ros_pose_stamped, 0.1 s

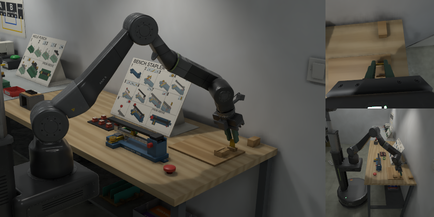R 677 -305 58, 40 0 -91, 0 -100 0, 23. Base. Camera -596 -1212 668, 67 68 -30, 72 -70 2
pose: {position: {x: 0.6774, y: -0.3050, z: 0.0581}, orientation: {x: 0.979, y: 0.001, z: 0.206, w: 0.000}}
gripper: {position: 0.0227}
base: {forward: 0.0000, left: 0.0000, turn_left: 0.000}

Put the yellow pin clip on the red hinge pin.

pose: {position: {x: 0.6758, y: -0.3043, z: 0.0718}, orientation: {x: 0.979, y: 0.001, z: 0.206, w: 0.001}}
gripper: {position: 0.0128}
